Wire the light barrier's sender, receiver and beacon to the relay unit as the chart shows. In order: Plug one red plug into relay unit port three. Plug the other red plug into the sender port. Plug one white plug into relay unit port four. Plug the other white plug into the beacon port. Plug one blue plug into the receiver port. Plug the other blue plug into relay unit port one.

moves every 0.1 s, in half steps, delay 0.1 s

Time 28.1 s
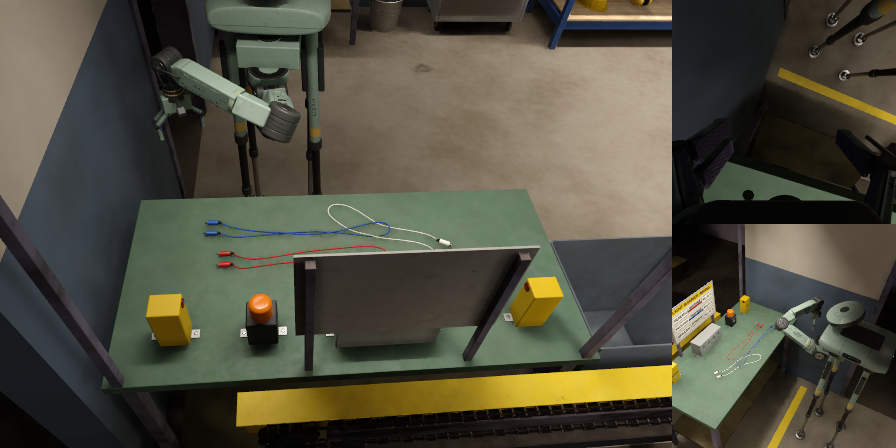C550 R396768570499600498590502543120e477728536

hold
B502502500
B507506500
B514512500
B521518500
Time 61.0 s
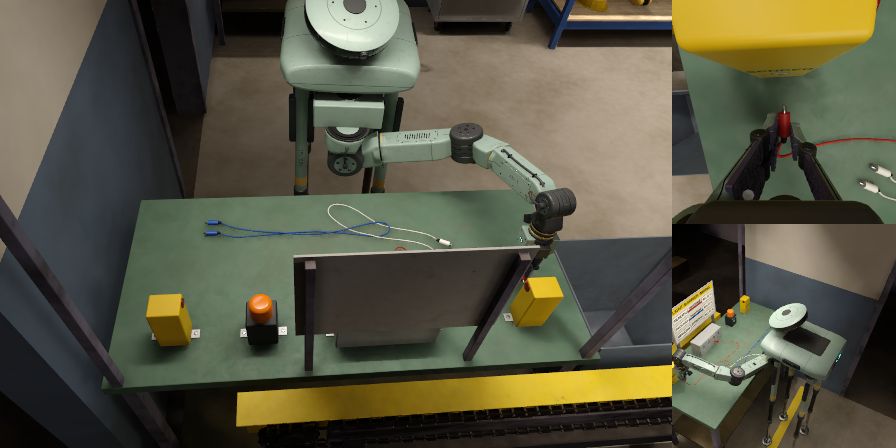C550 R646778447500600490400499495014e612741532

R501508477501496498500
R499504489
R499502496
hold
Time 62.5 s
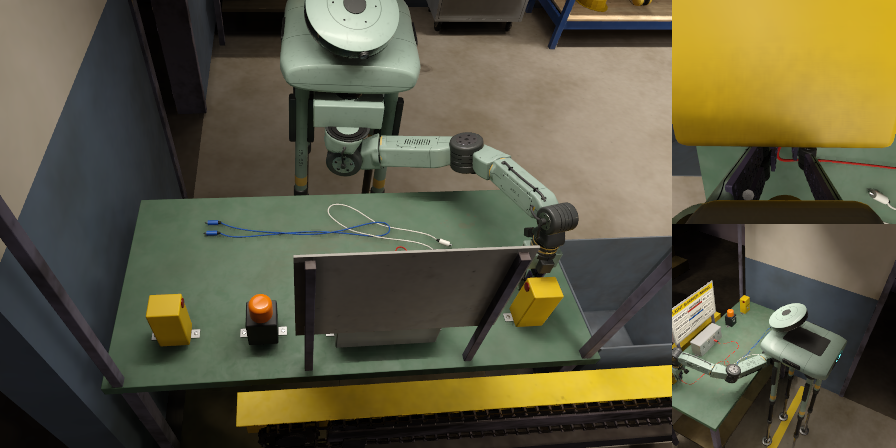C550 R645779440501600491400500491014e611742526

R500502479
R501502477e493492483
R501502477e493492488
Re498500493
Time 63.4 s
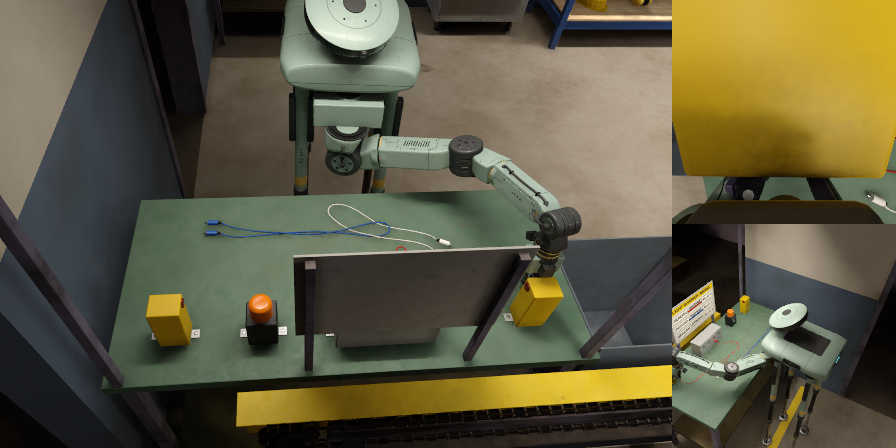C550 R646779438501600492400500491014e609741522

hold
R500502481
hold
hold
R500502492
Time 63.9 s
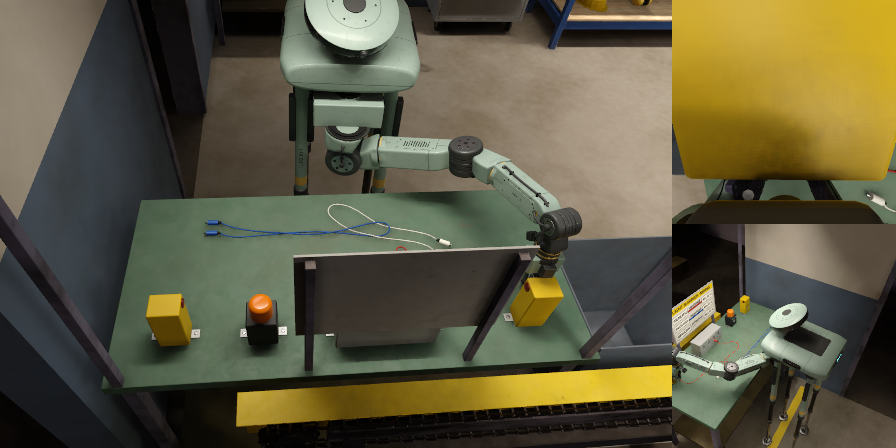C550 R646779438500600493400500491014e609741521

R498502501
hold
R498500501498500501500
hold
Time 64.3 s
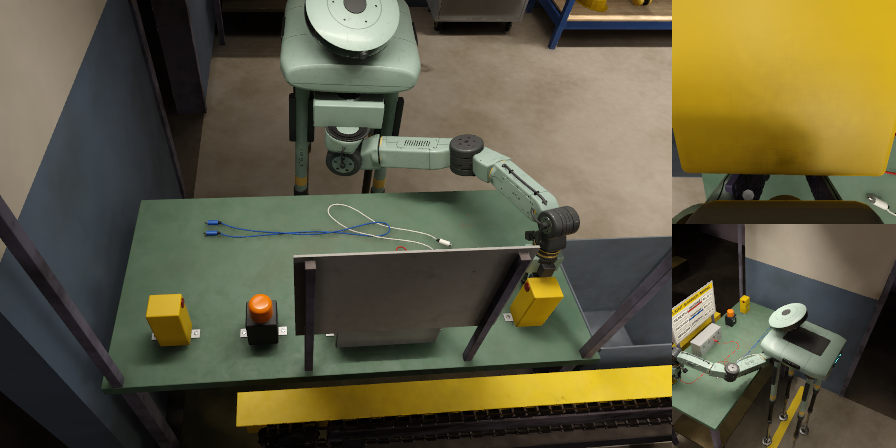C550 R646780438501600491400501491014e610741524

hold
R498500499500500500518
R500498500
R499494502498498499500
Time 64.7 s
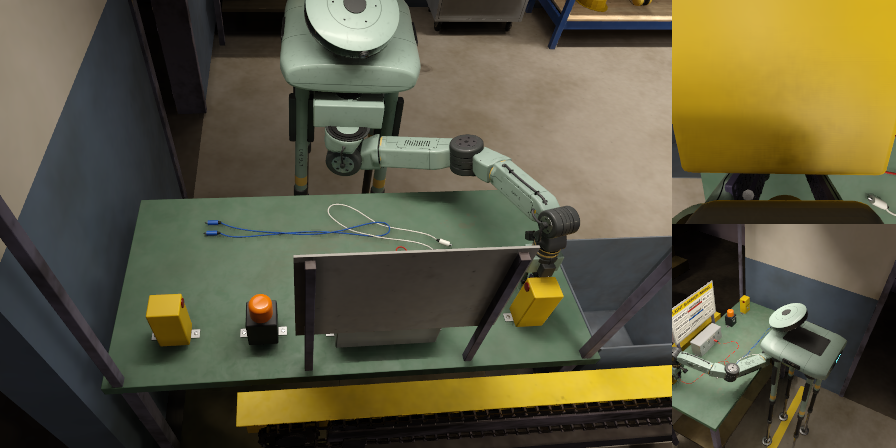C550 R645779438501600490400500491019e610742524

R500486508498496501500
R496478520496492501500
R489470530492486500500
R478470539488478498500e508484576
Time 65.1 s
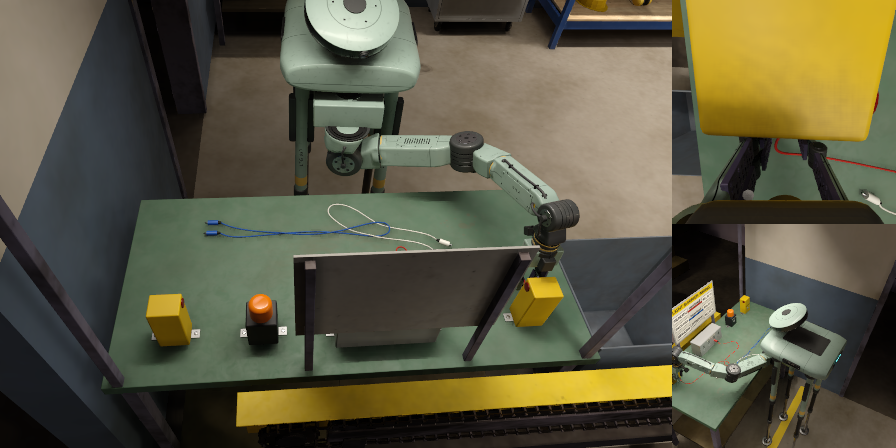C550 R644775441502599487401500485032e611740530

R466470544486470498500
R451480544485466495500
R439488542483466495500
R433496542483466495500e495492591
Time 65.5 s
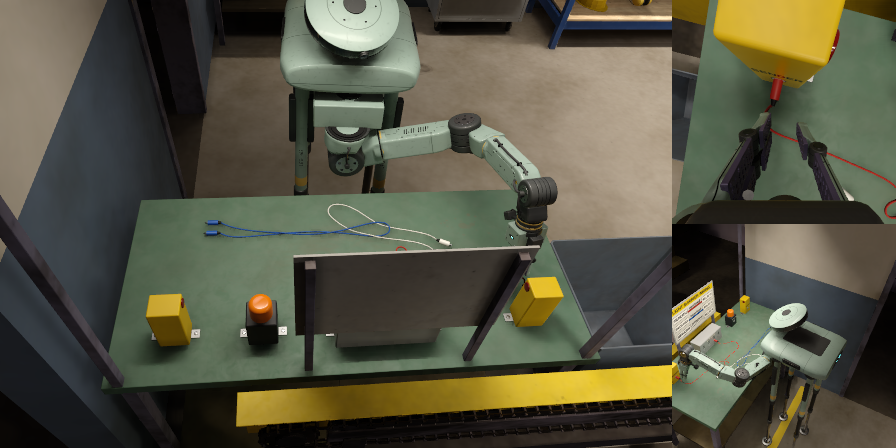C550 R637771449509597478406501466032e612738544

R431498542487466496500e489486578
R429500541490464497500e486482560
R426504542496464501500e485480548
R426508544503464505500e486476531
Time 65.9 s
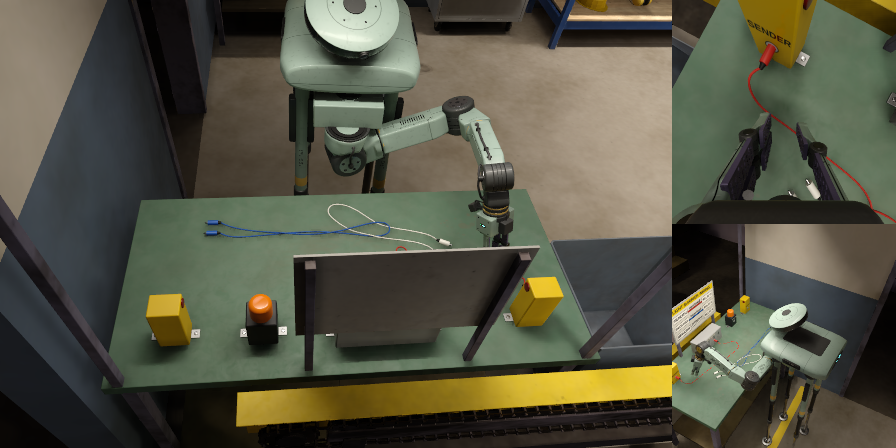C550 R620771459520594473419500441032e609734563

R428510545508464509500e485468516
R429514541511464512500
R434516538512464514500e499494496
R436520537512466516500e510518488
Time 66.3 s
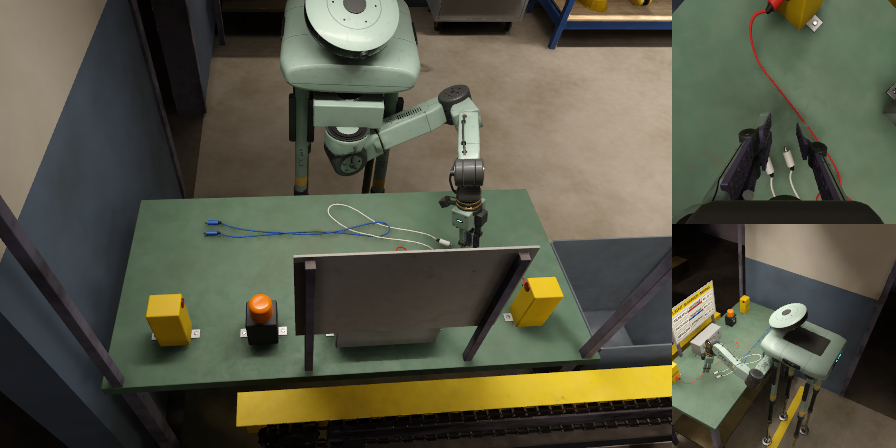C550 R607773467520596483435500424032e607730566

R444524533512468516500
R452526527510470516500
R462522522509474513500
R474516515505482510500
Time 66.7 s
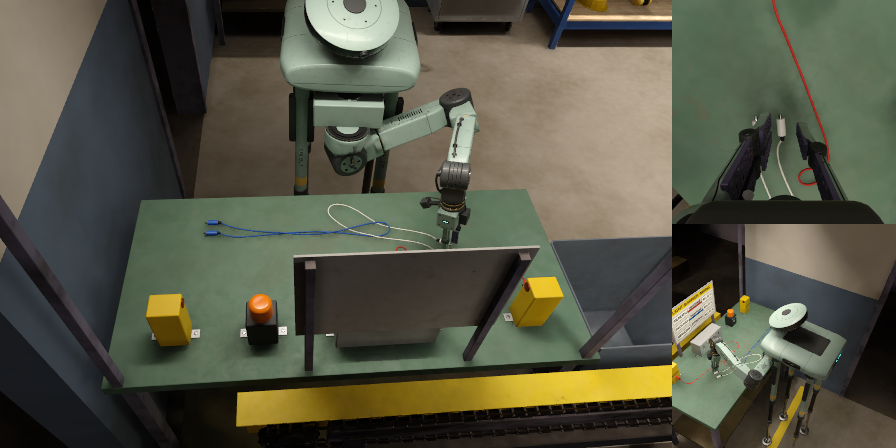C550 R596778474512599494456500410032e608732565

R483510509502490507500
hold
hold
R500500500
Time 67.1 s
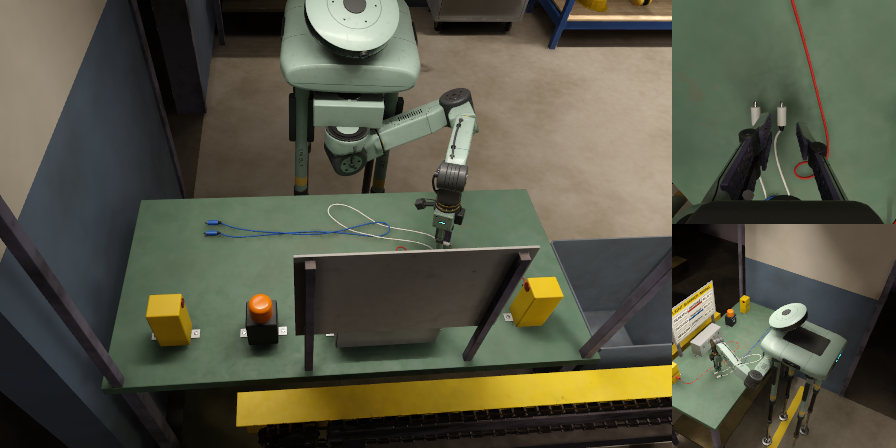C550 R593780475509599495460499408032e608732565

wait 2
R502506501502500499500
R501516502
R501528502
R501536502
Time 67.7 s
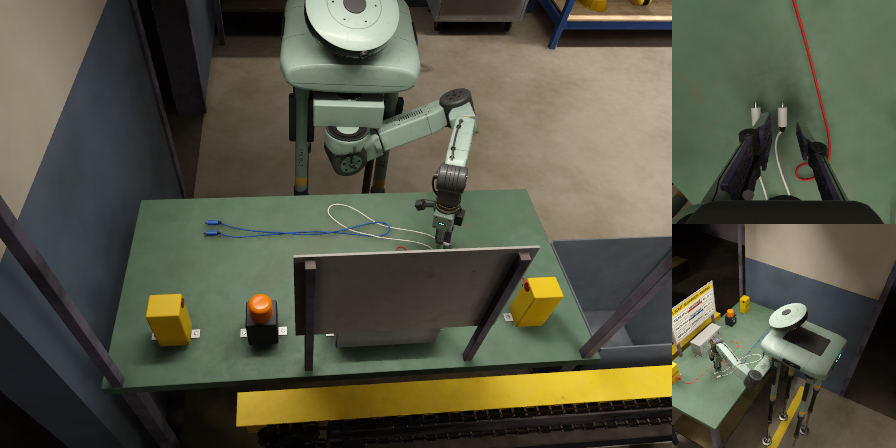C550 R593781475509599496460500408032e608732565

R501538502e503512505
R501534502
R499522502
R499512502
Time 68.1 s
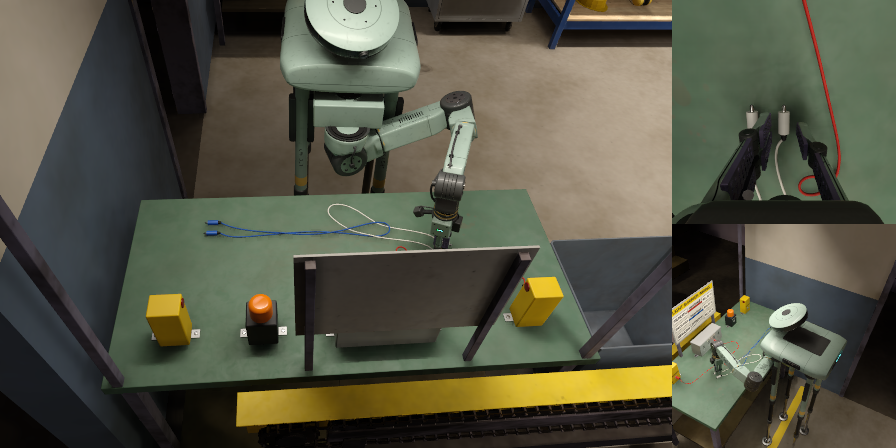C550 R594789476509599496460500408032e609736566

hold
hold
hold
R501500498500500500468
hold
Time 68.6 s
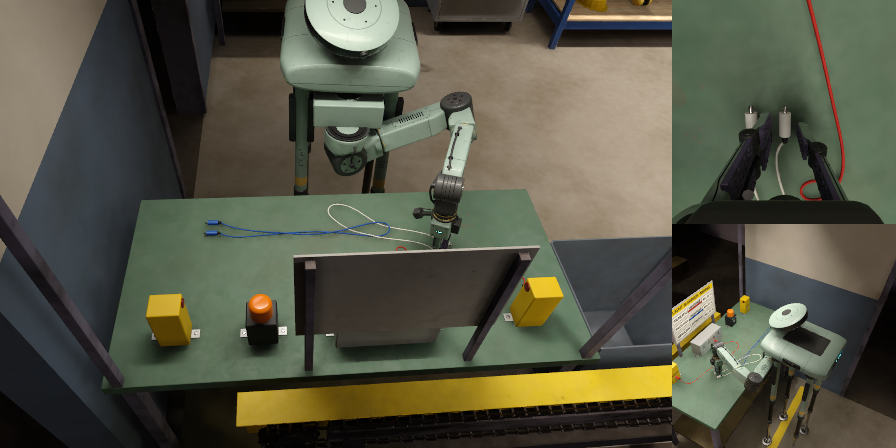C550 R594790476509599496460500408032e609736566

R500500500
hold
hold
hold
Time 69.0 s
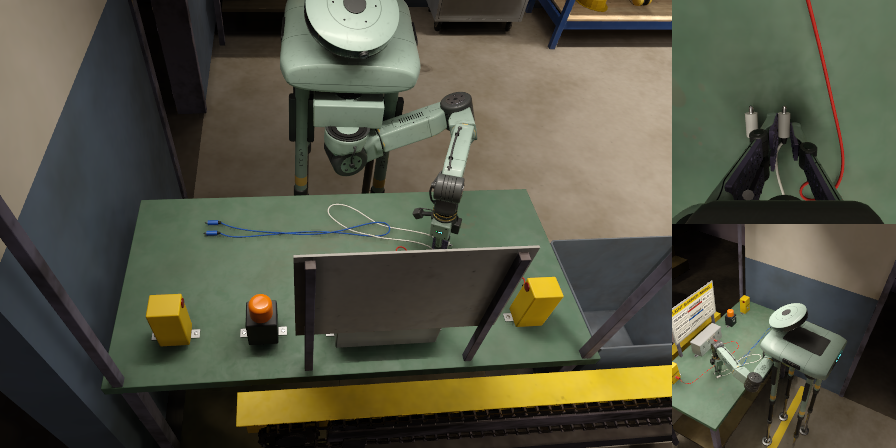C550 R594790476509599496460500408014e609736566

hold
hold
hold
hold
R498494499
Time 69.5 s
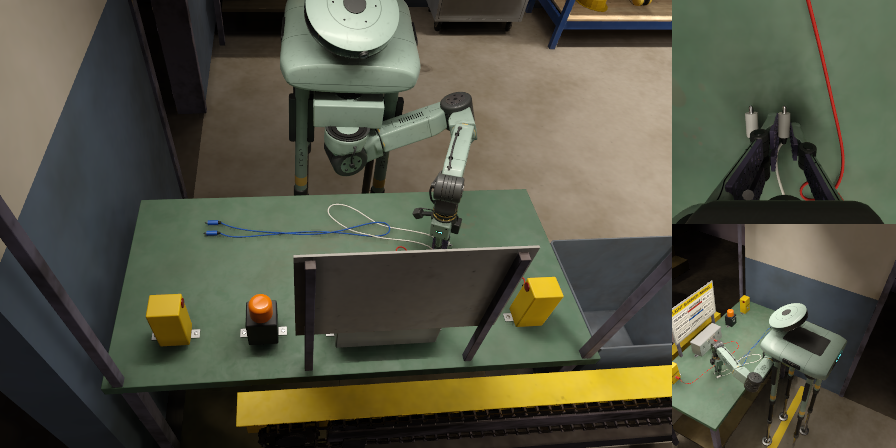C550 R594790476509599496460500408014e609736566

R495484496500502500500
R484468491500508500500
R471456487500516500500
R450448479500524500500
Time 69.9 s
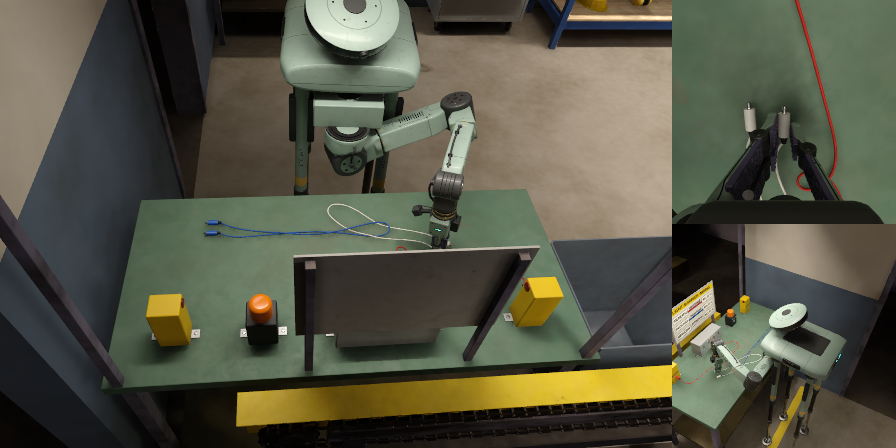C550 R591784475509599496455500411014e609734564

R432448469499530502500e498474451
R418458460500534500500e496470436
R411470456500536500500e495474425
R403484454499538502500e495482419
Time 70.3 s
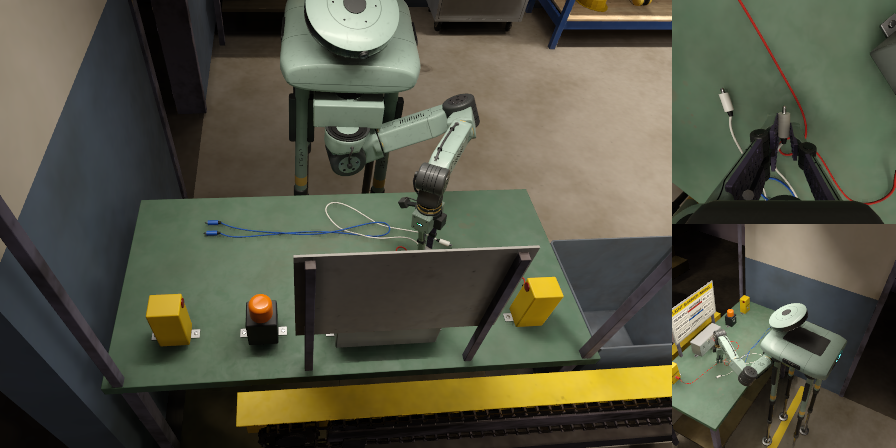C550 R574775467508599494435501424014e608728551

R399492453499538502500
R396496452499538502500
R394496451500538500500e493516387
R397498452500538500500e485522385
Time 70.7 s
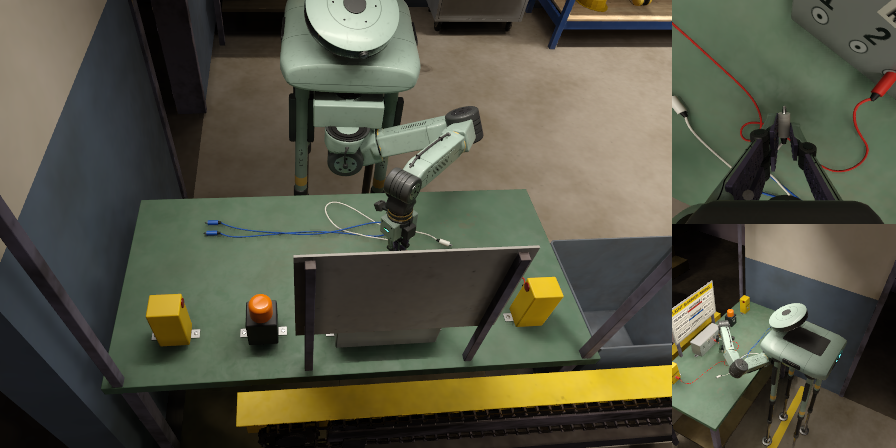C550 R553774457506599492417501444014e607727531

R398498450499538502500e472510391
R402500449499538502500e463496403
R411504450498538501500e460498411
R429514445498536501500e463508422
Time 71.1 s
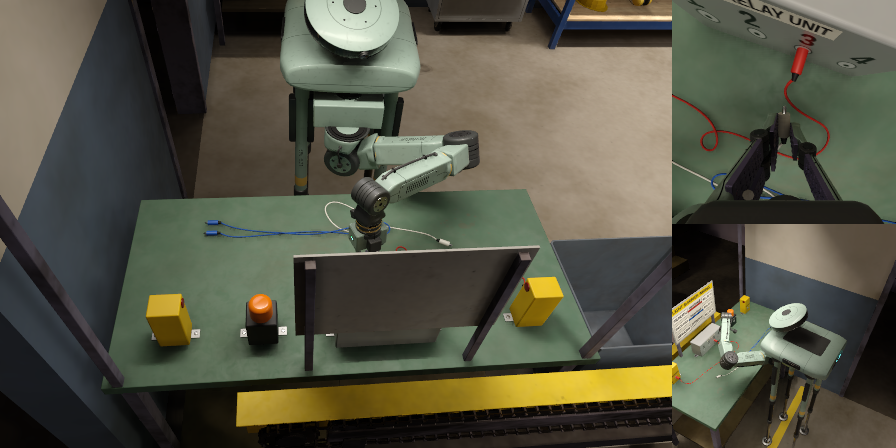C550 R533774447503600491405500469014e599728509

R447522442498534501500
R470524447499528502500
R489524453500522500500
R500518466498512499500
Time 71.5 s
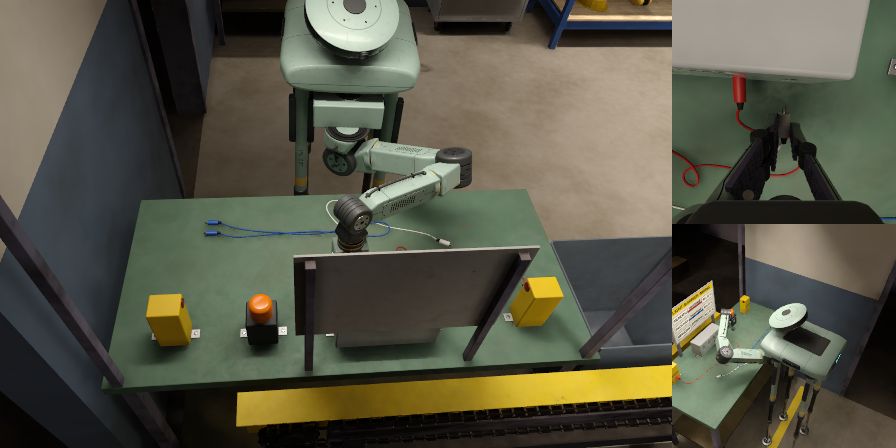C550 R525778436501600491401500489014e594732497

R502510480498506499500
R502502492
hold
hold
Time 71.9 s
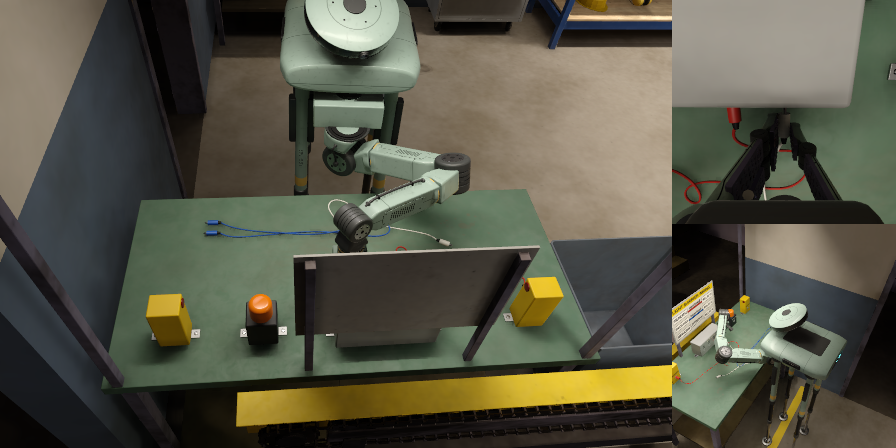C550 R526780433501599490400500492014e594733496

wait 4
R500498492
R502498486500498500500
R503500484
R501500484
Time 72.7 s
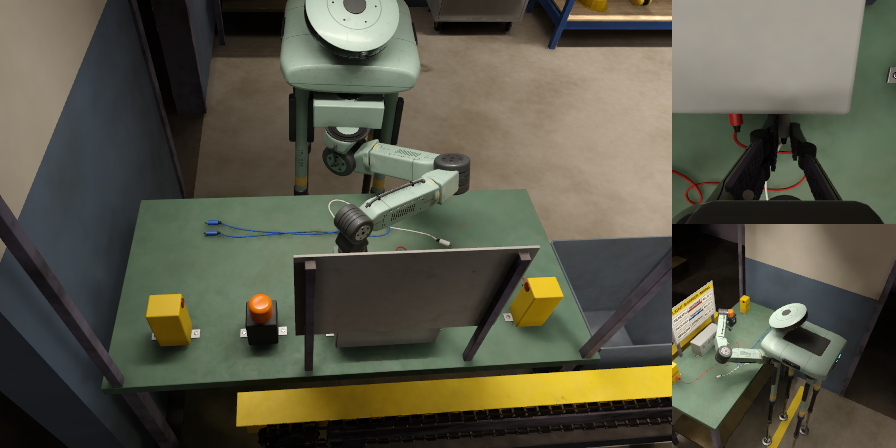C550 R526779431501600490400500491014e593733495

R501498484
R501500482
R502500480e497496497
R502500480
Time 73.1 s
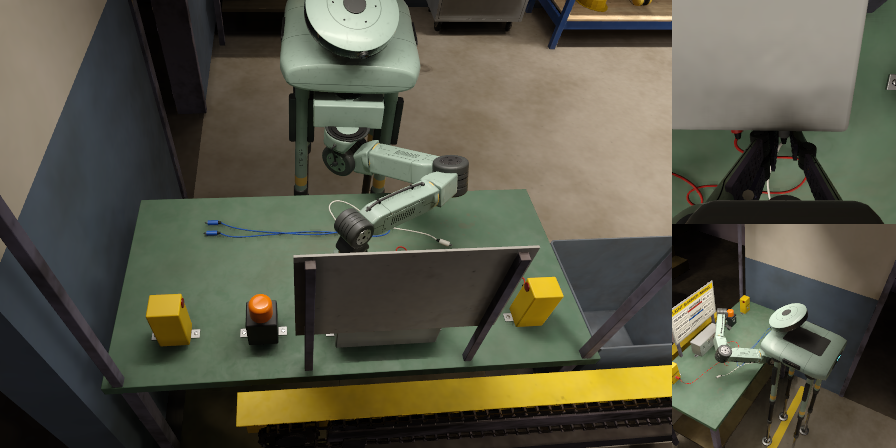C550 R526779429501600492400500491014e592733493

R501500484
hold
hold
R502500494
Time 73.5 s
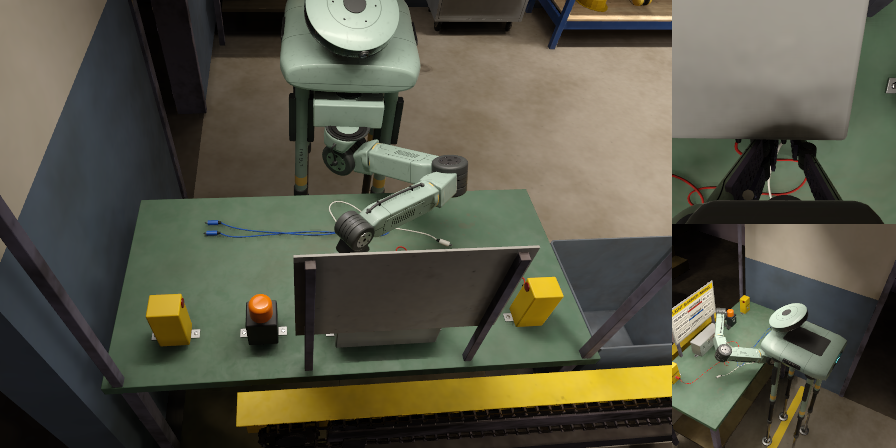C550 R526779428501600492400500491014e591733493

R500500500
R499500502496500501500
hold
hold
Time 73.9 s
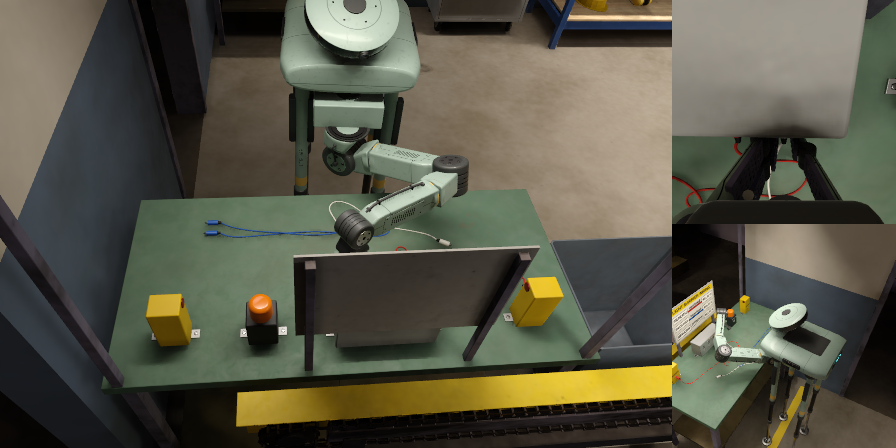C550 R526779428501599490400500491014e592733494

R500500500500500500518
R500498500
R499494502498498499500
R500486508
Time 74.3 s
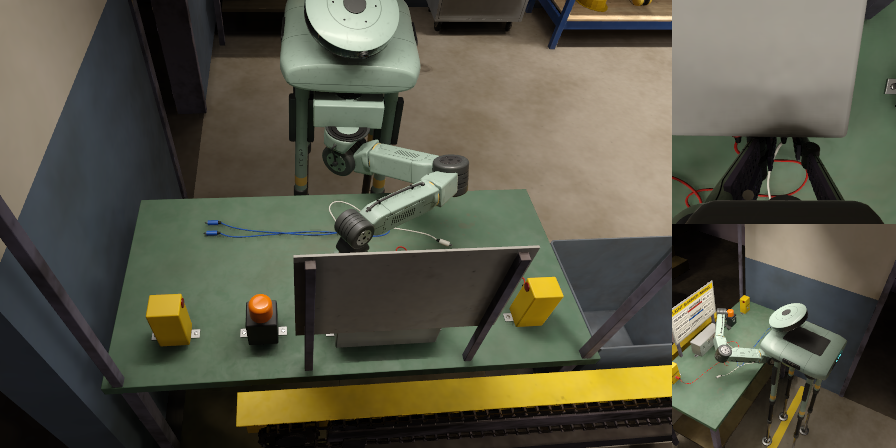C550 R526779429501599489400500491027e592733494

R504476520492494500500
R509470532488488498500
R523470542482482497500
R535474548478478496500e539506558
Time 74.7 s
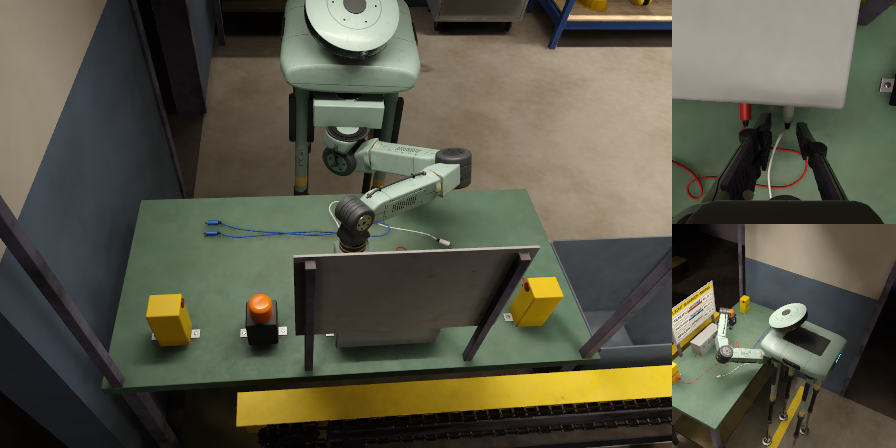C550 R528774434503598481401500483032e596729501

R553480552475474494500e547516571
R566488551473472494500e545510585
R575494550473470492500e541500598
R579496551474470490500
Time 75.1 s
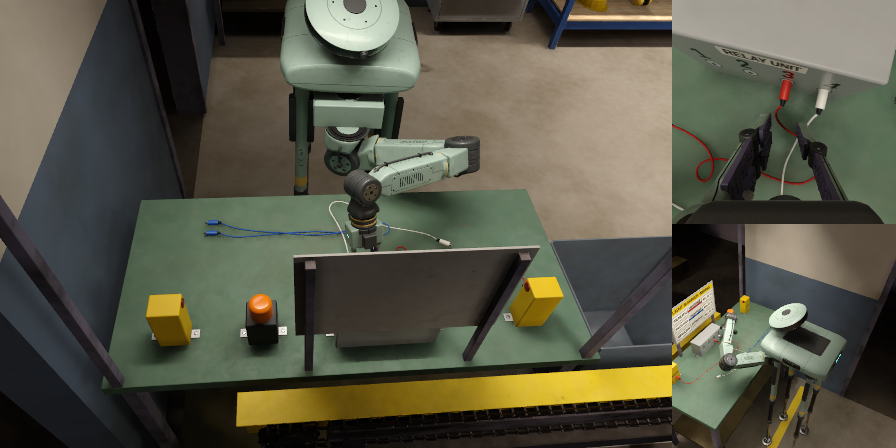C550 R541771445513592464407499464032e605731519

R579498551476472489500
R579500551481472488500
R582500554488470490500e516506591
R582502554495468496500e506494596
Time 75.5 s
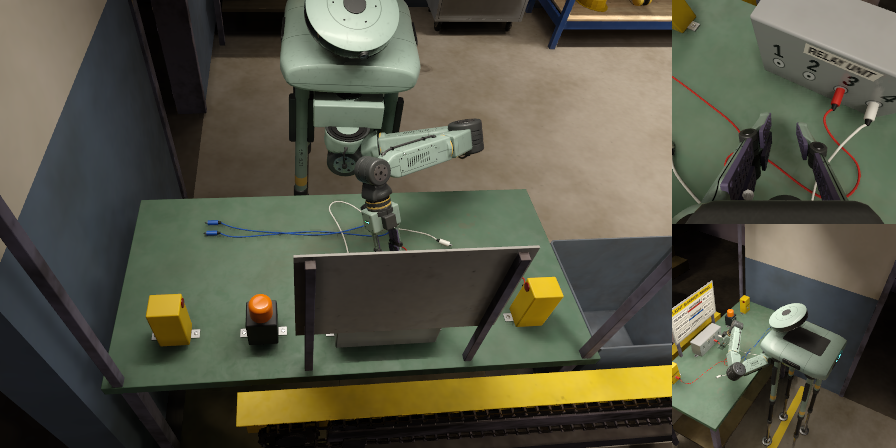C550 R555770454527585455415499448032e609733534

R583506557505468504500e501498592
R581508558512470508500e501510580
R577508555517472513500e501520565
R575508554519472518500e501522559
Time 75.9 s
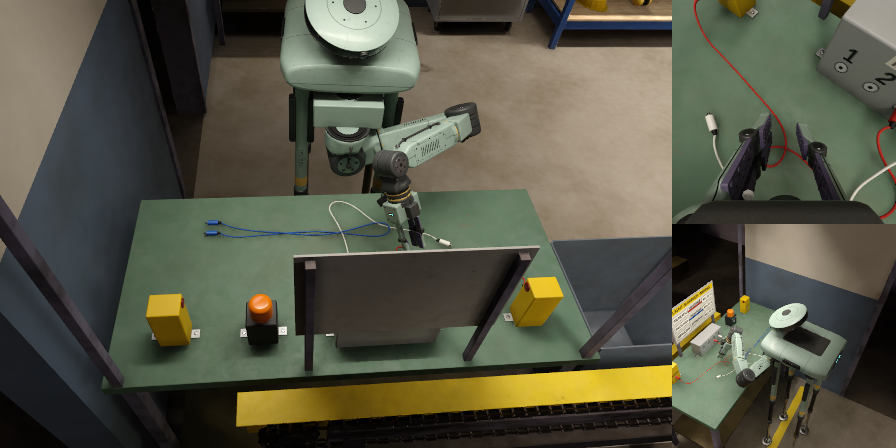C550 R574772468532589467430499429032e611735556

R572510553521472521500e495512557
R566514549520472523500e491504556
R563520546518472524500e488500553
R560524543516472524500e482486551
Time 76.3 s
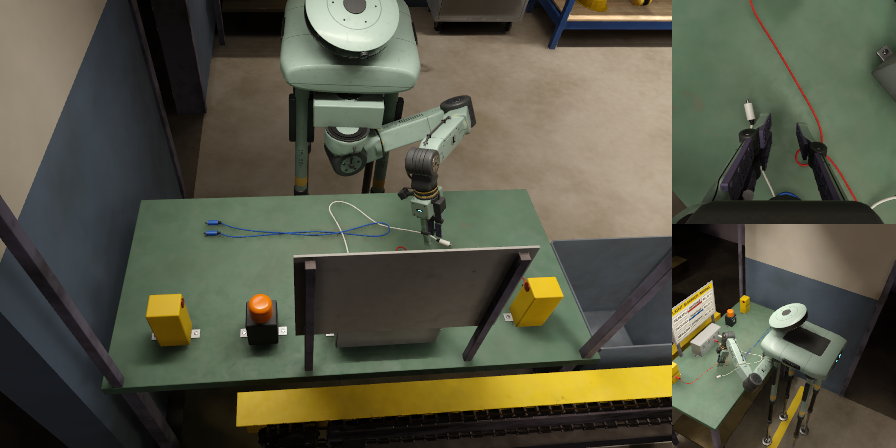C550 R588775478521597485445499416032e609738568

R548524535513476521500e486490538
R539522529512480516500e493500523
R526518518507486512500
R515512511504492507500
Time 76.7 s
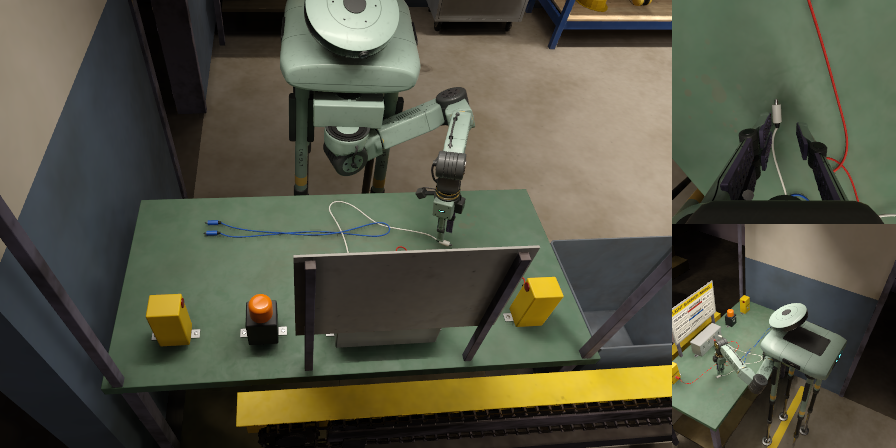C550 R596779484511599495457500410032e608737573

R506504506501496502500
hold
hold
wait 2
R500506500
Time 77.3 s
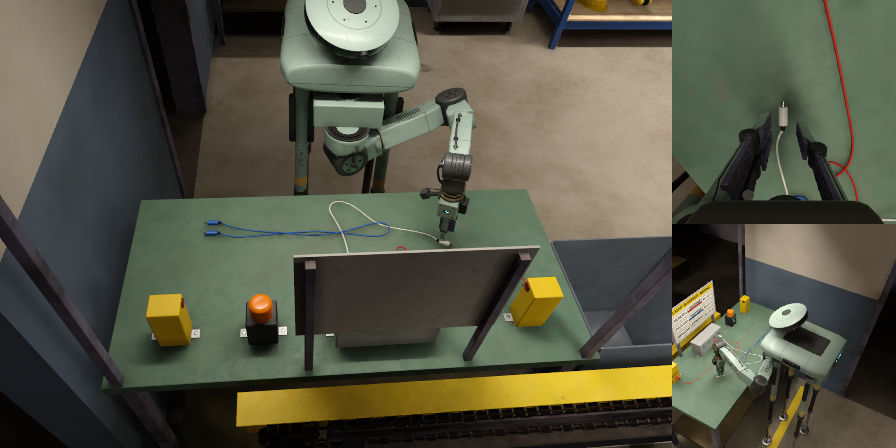C550 R598780485509600496460500408032e608738575

R500514500
R499528502
R499536502
R501536502
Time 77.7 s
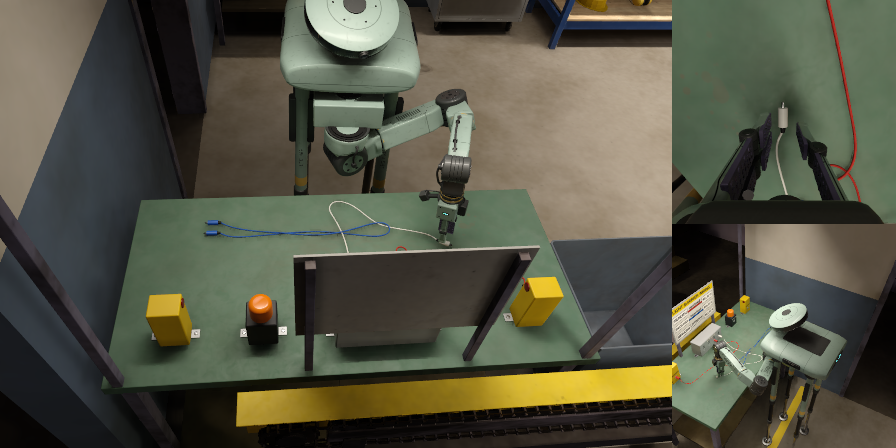C550 R597783485509600496460500408032e608740575

R501532502
R500522500
R500512500
R500504500
